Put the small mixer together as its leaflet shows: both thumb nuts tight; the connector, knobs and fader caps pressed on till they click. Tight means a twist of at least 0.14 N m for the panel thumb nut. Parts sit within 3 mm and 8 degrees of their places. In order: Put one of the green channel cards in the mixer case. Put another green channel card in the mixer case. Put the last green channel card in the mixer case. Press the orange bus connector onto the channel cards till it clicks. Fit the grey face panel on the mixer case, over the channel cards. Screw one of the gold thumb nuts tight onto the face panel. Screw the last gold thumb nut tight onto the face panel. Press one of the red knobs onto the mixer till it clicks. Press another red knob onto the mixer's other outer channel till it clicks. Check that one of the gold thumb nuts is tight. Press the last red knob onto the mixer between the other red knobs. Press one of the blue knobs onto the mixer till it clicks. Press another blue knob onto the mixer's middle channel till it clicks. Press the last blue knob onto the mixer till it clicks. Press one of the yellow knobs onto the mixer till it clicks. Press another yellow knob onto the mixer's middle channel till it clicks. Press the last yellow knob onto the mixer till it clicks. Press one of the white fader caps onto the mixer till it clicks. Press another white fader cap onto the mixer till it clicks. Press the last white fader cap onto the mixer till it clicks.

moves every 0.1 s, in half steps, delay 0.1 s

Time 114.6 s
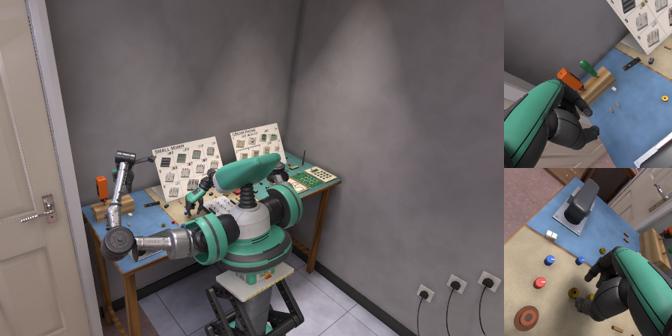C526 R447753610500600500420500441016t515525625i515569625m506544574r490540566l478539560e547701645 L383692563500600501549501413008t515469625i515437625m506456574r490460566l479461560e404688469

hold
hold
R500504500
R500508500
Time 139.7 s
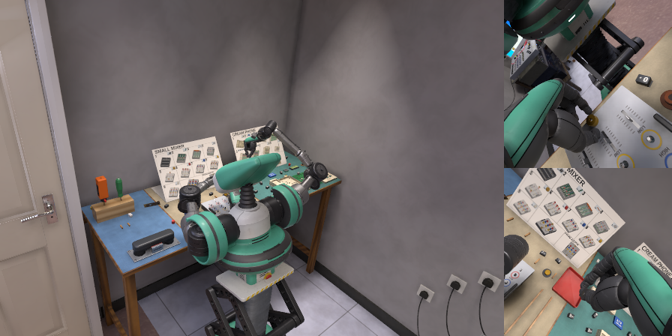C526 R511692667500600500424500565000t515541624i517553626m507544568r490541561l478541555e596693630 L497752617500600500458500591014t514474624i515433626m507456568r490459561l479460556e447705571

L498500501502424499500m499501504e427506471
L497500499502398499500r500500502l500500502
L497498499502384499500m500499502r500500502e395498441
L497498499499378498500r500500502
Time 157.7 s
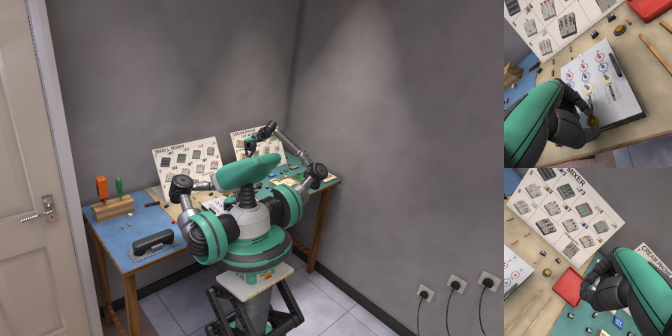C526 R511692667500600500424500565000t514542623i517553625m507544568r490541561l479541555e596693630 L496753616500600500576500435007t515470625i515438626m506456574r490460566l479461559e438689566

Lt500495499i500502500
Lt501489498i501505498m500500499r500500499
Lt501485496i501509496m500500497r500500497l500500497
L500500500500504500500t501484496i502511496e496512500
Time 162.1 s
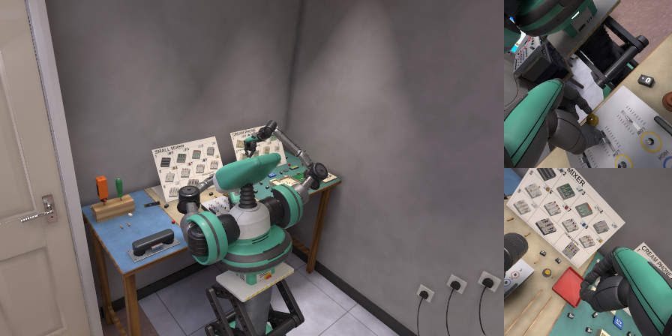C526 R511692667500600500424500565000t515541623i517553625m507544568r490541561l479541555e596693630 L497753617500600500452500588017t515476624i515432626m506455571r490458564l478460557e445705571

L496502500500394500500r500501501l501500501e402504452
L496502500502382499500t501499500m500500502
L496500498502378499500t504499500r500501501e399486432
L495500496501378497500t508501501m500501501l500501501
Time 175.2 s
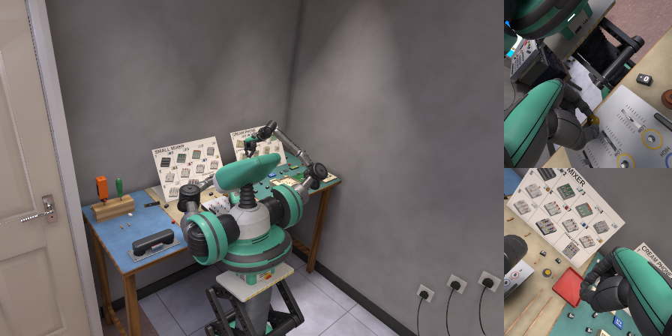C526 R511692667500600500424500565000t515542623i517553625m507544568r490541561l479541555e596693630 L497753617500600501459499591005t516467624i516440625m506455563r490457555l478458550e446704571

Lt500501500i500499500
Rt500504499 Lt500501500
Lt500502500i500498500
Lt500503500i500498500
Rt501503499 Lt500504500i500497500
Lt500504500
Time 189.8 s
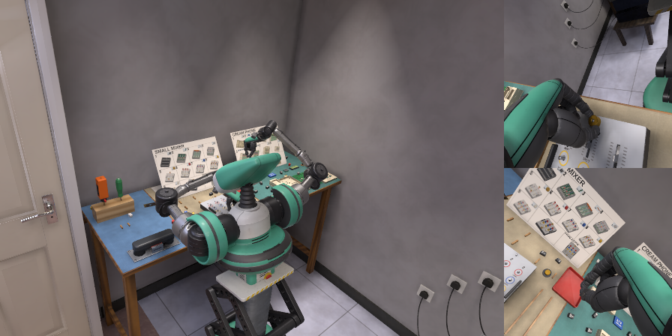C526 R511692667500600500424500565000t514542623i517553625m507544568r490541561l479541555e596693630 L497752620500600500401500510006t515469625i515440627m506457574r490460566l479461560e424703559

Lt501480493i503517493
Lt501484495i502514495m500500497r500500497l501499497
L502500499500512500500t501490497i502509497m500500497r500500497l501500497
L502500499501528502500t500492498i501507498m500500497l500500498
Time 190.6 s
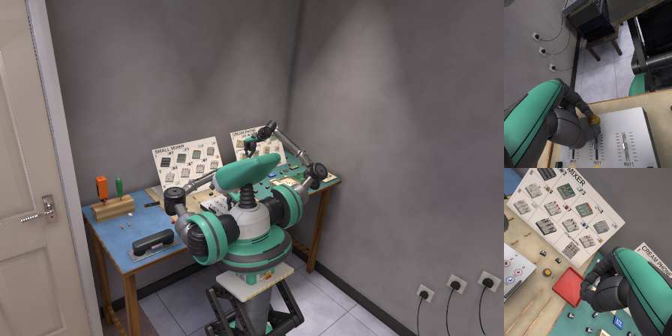C526 R511693667500600500424500565000t514542623i517553625m507544568r490541561l479541555e596693630 L497752620500600500414500550004t518468625i515440626m507456567r491460559l479461553e431704565

L501500497498572501500t496487496i503514495m500500497
L500500496498548501500t495485495i503516494r500499499l500499499
L498500497500524500500t498488496i502513495m500499498r500499499l500499499
Lt498490497i501511496
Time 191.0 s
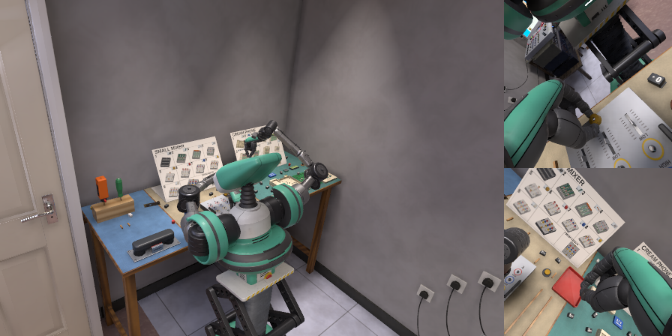C526 R511692667500600500424500565000t514542623i517553625m507544568r490541561l478541555e596693630 L498752620501600500444500583003t516466624i516441625m507456564r490459557l478459552e446704571

Lt498488496i502513495r500499499
Lt499487496i503515495r500499499
Lt499485495i503517494r500499499
L498500497499504503500
L496500498499512503500
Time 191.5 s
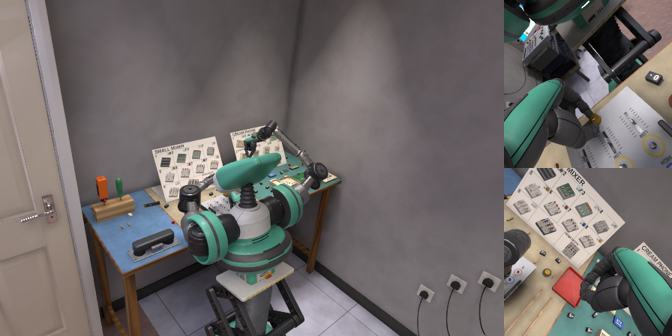C526 R511693667500600500424500565000t514542623i517553625m507544568r490541561l479541555e596693630 L498753620501600500445500584003t517466624i516441625m507455563r490458556l478459551e447704571

L496500498500520500500t499484495
L496500498500522500500
L496500498500518500500
hold
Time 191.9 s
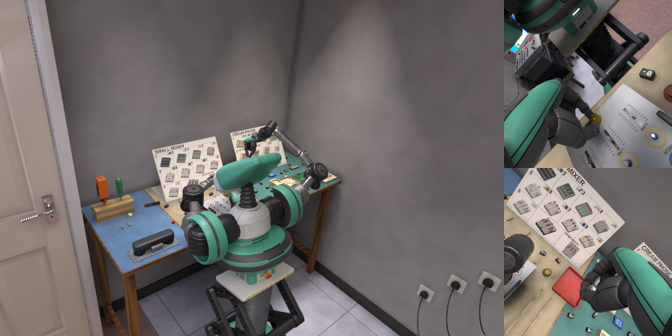C526 R511692667500600500424500565000t514542623i517553625m507544568r490541561l479541555e596693630 L498752620501600500457500590003t517466624i516440625m507455563r490458556l478459551e450704572

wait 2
L496500498t499492498i502509497
Lt501500500i500501500
Lt500501500i500499500
Rt500502499 Lt500501500i500498500
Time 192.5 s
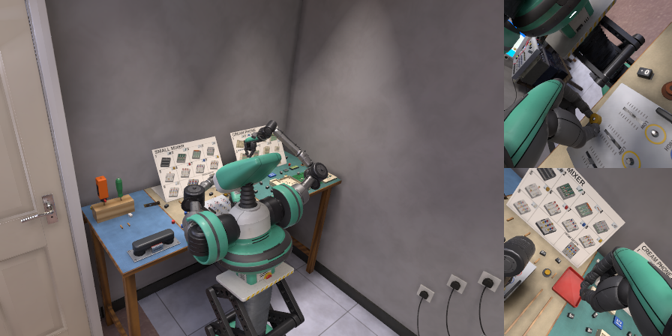C526 R511692667500600500424500565000t514542623i517553625m507544568r490541561l479541555e596693630 L498752620501600500459500591004t517467624i516440626m507455563r490458556l478459551e451704572

Lt500502500i500498500
Lt500502500i500498500
Rt501503499 Lt500506500i500495500m500501504r500500503l500500502
Lt499506500r500501504l500501503
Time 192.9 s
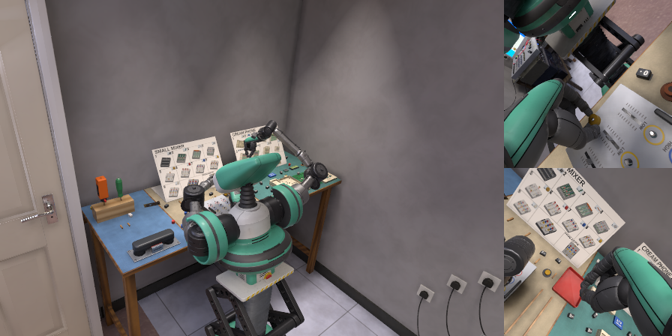C526 R511692667500600500424500565000t514541623i517553625m507544568r490541561l479541555e596693630 L497752620500600500459500591007t517469624i515437626m507455563r490458556l478459551e451704572

Lt498506500i499498500m500501508r500503504l501502506
Lt498505500r500501505
L500500500500492500500i500501500m499499504l500500503
L500500500500478500500m499500502r500500504l500500502
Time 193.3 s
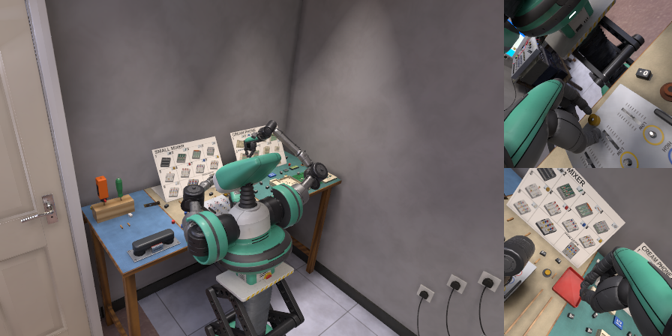C526 R511692667500600500424500565000t514541623i517553625m507544568r490541561l479541555e596693630 L497753620500600500459500591014t515474624i515433626m507457570r490460561l479461557e451704572

L500500500500452500500t499501500m500500502r500500502l500500502e450500485
L498500501500420500500m500500502r500500502
L496500500500398500500t500499500m500500502e399500458
L496500500499390498500
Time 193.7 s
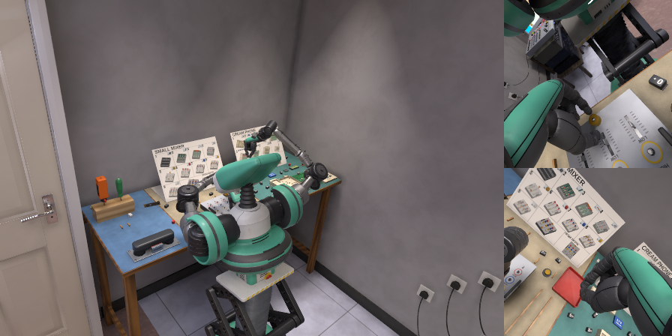C526 R511693667500600500424500565000t514541623i517553625m507544568r490541561l478541555e596693630 L497753620499600500433499574016t513476624i515433626m506457573r490460565l478460559e442704570

L499498498501402497500e411490448
L501498497501428497500t503498501
L499500498501458497500
hold
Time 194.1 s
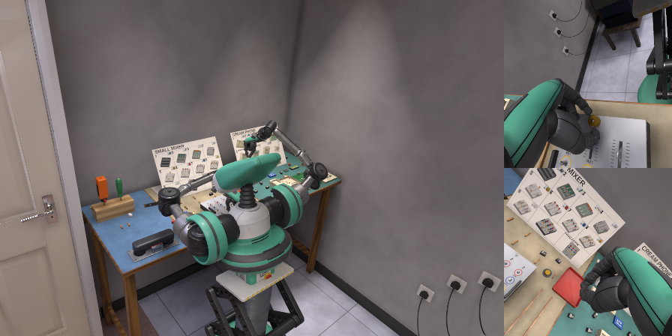C526 R511692667500600500424500565000t514541623i517553625m507544568r490541561l479541555e596693630 L497753620499600500402499518015t514475624i515433626m506457574r490459566l478460559e425703560

L500500500
Lt501499500
L500500500500500500500
Lt501495500i500505500
Lt500493500i500507500
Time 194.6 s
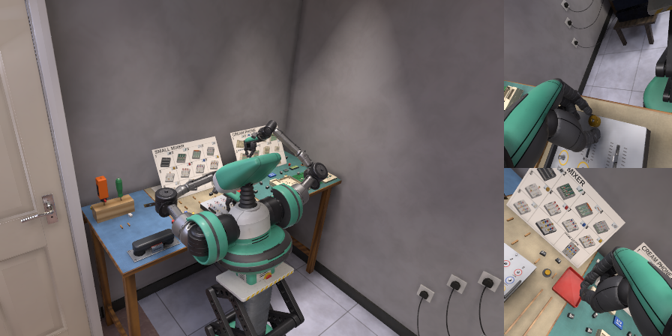C526 R511692667500600500424500565000t514541623i517553625m507544568r490541561l479541555e596693630 L497752620500600500400500510013t515473625i515433626m506457574r490459566l478460559e423703559

Li500507500
Lt500493499i501507499
Lt500496499
Lt501489497i502511497m500500498r500500499l500500499
Lt501486495i502514495m500500497r500500497l501500497
Lt501491497i501509497m500500497
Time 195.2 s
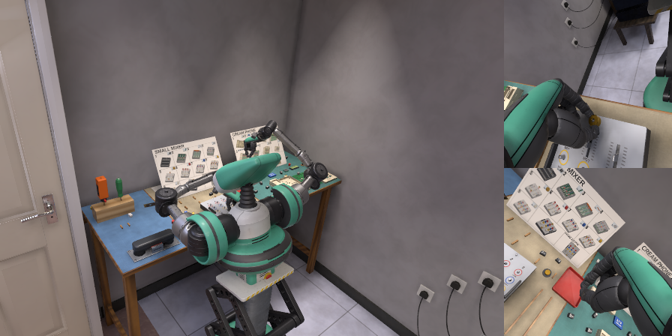C526 R511692667500600500424500565000t514541623i517553625m507544568r490541561l478541555e596693630 L497752620500600500401500510005t515468625i516440626m506457574r490459565l478460559e423703559

L501500497500502500500m500500497r500500497l501500497
L501500497500512500500m500500497r500500497
L501500497500528500500t502490497m500500497l500500498
L501502497500556500500t502488497i502511496m500500497r500500497l500500498e544506531
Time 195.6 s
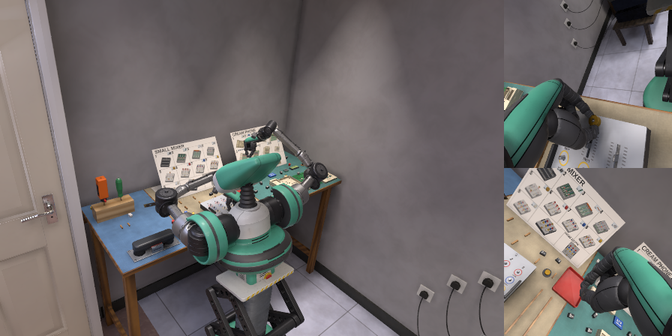C526 R511692667500600500424500565000t514541623i517553625m507544568r490541561l479541555e596693630 L497752620500600500401500513004t515468624i516441626m506456570r490460561l479460555e424703559

L501502497500580500500t501487496i502513495m500500497l500500498
L501502497501592502500t500486496i503515495m500500497r500499497l500499498
L501500497499592503500t498485495i503517494m500500497l500499498
L501500497498572501500t497483494i503519493m500500497e574494530
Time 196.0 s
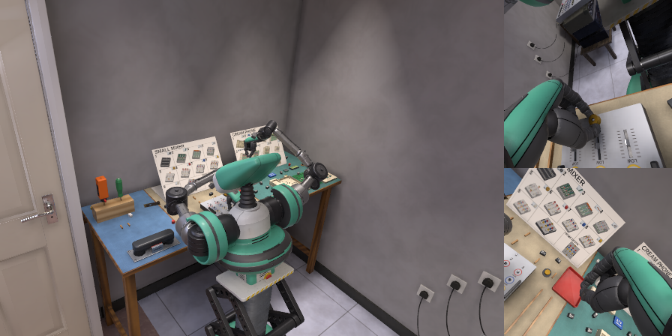C526 R511693667500600500424500565000t514541623i517553625m507544568r490541561l478541555e596693630 L497752620501600500418500557004t519467624i516440626m507456566r490459558l479460553e435705567

Rt501504499 L501500497498548501500m500499498r499499499l500499499
L499500498500524500500t496483494
Rt501504500i500496499 Lt495483494m500499499r499499499l500499499
hold
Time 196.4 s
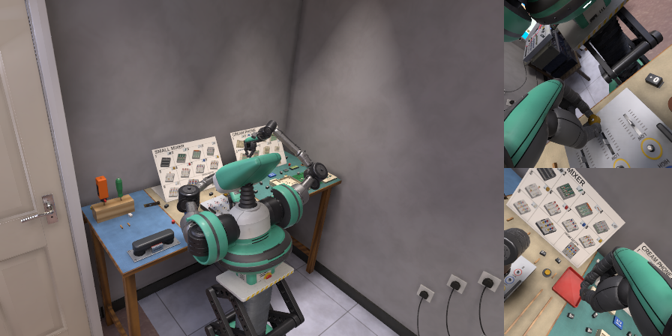C526 R511692667500600500424500565000t515542623i517553625m507544568r490541561l479541555e596693630 L497752620501600500444501583004t520467624i515440626m507455563r490458557l478459551e446704571

hold
Lt494484495r500499500
Ri501496499 L499500498501506502500
Rt501503499 L499500498501514502500
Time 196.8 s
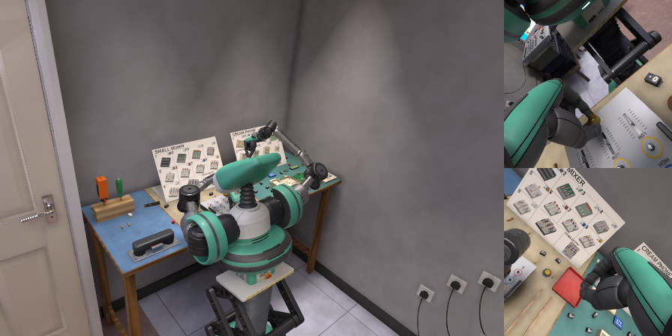C526 R511692667500600500424500565000t514542624i517553626m507544568r490541561l478541555e596693630 L497752620500600500445500583004t520467624i515440626m507455563r490457556l478458551e446704571

L499500498500522500500t493483494
L500500500500524500500
Ri500497499 L500500500500518500500
L499500498500510500500t492483494i504520492
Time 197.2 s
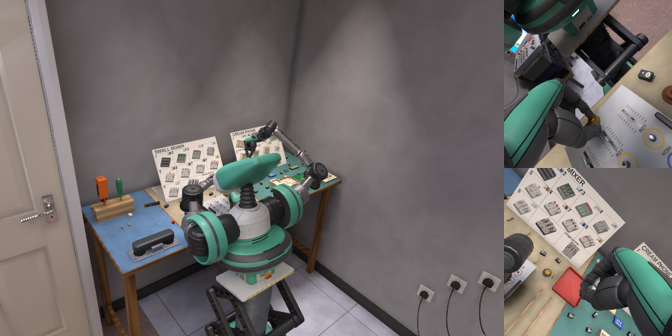C526 R511692667500600500424500565000t515542624i517553626m507544568r490541561l478541555e596693630 L497752620500600500457500590004t520467624i515440626m507455563r490457556l478458551e449704572

hold
hold
Lt500485495i502518493
Lt503488496i502518493
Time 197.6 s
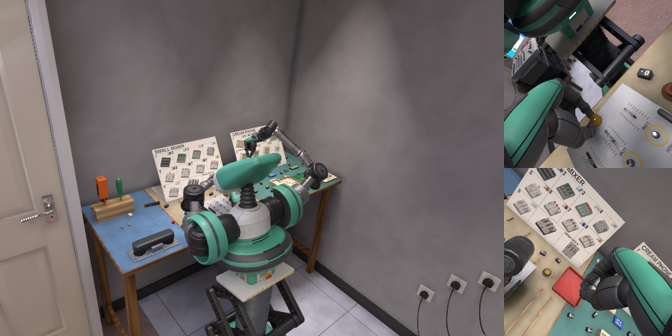C526 R511692667500600500424500565000t515542624i517553626m507544568r490541561l479541555e596693630 L498753619501600500459500591000t509460622i517443625m507455563r490457556l478458551e450704572

Lt508491497i502515494
Li502514494
Lt507497499i501508497m500500502r500501502l500501501
Lt505508502i499496500m500501504r501503504l501501503
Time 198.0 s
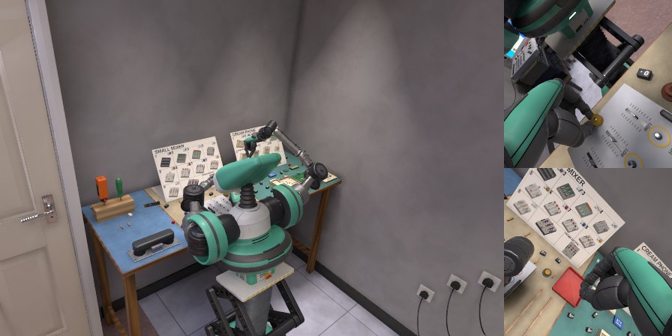C526 R511692667500600500424500565000t515542624i517553626m507544568r490541561l478541555e596693630 L498753619500600500459500591000t510459622i516445624m507455563r490457556l478458551e450704572

Lt505516503i499487501m500501509r500502508l501502507
Lt505516503i498487501m500501505r500501507l500501504
Lt504513501
Lt503509500i500497500m500500502r500500502l500500502
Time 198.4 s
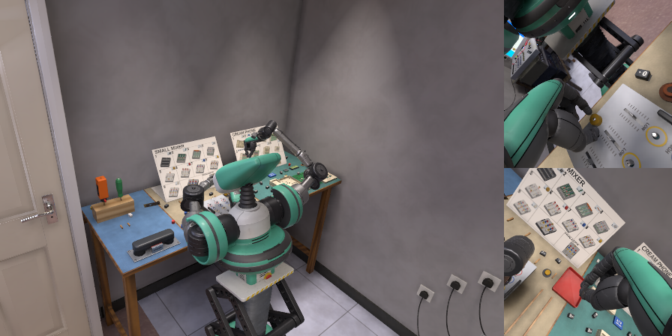C526 R511692667500600500424500565000t515542624i517553626m507544568r490541561l479541555e596693630 L497752620500600500459500591014t515473624i515432626m507456570r490460564l478460556e450704572

Lt502506500
Rt501502498 Lt500501500r500500501
Lt499497500m499500502l500500501
L500498500t498496500
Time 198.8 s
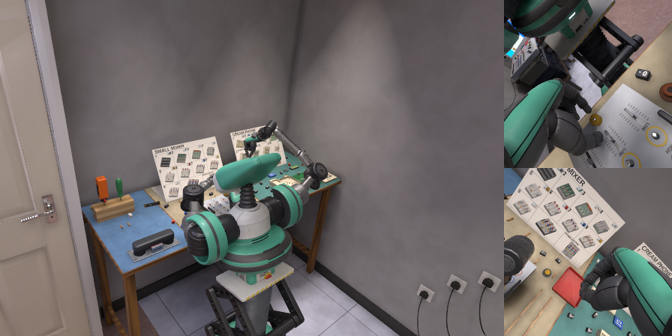C526 R511692667500600500424500565000t515542623i517553626m507544568r490541561l478541555e596693630 L497753620500600500459500591021t517480624i515431625m507456572r490460566l478460558e450704572

Rt500503499 L500490500t498496500m500500502
L500476500500498500500l501501501
L491458501499486503500m500500501
L479446504498468504500e472472490
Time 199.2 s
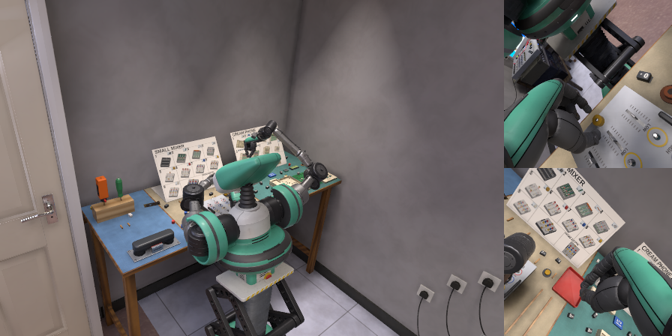C526 R511692667500600500424500565000t514541623i517553626m507544568r490541561l478541555e596693630 L497750620500600500458500591017t515475624i515430625m506457574r490460566l479461559e450703572

L461456506496442505500e445476481
L448476508494422506500e422488472
L441492508492412505500e411498462
L439498509489408505500e411500455
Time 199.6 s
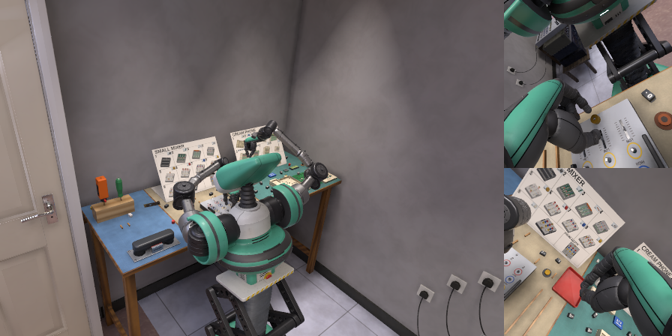C526 R511692667500600500424500565000t514541623i517553626m507544568r490541561l478541555e596693630 L489742621496600496424500565017t515475624i515430625m506457574r490460566l479461560e440699569

L437498510489408505500e414498448
L437500510489408502500e417498442
L437498510490408499500e421494437
L436498508489406498500e425488429
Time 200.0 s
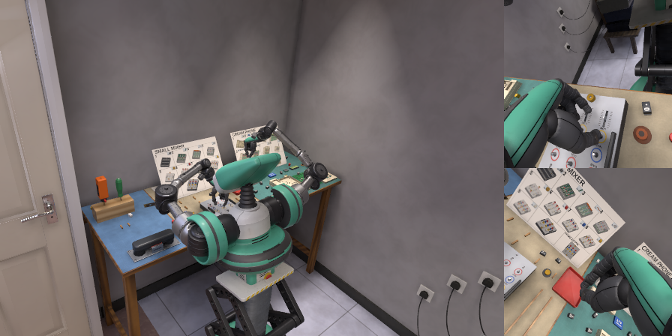C526 R511692667500600500424500565000t514541623i517553626m507544568r490541561l479541555e596693630 L476742623499599487400500506017t515475624i515430625m506457574r490460566l479461560e423699559

L436500508489406498500
L436498508490408495500
L435500506491408494500e448484427
L435500506493408493500e456470424
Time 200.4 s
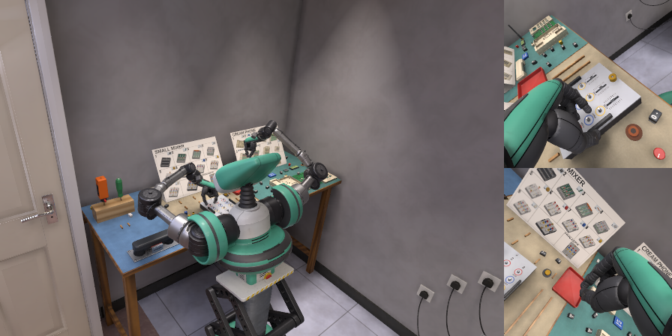C526 R511692667500600500424500565000t514541623i517553626m507544568r490541561l479541555e596693630 L464742624512598482417500445017t515475624i515430625m506457574r490460566l479461560e410696545

L437500505492408491500e464462423
L437498505493408490500e474460431
L438500504496408491500e484448434
L442508502498412489500e495444448
